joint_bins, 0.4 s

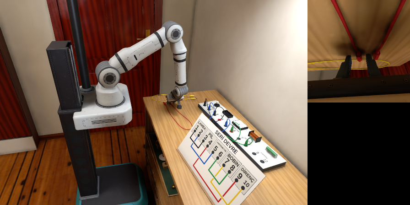R joints -9 56 116 82 40 13, 479 210 21, -8 63 -77, -99 -12 1, 32. Torso joints 574. Base. Camera 85 -1037 817, 18 83 -53, 98 -20 2

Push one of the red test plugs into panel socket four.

127 132 125 130 128 126 75 128 128 128 128
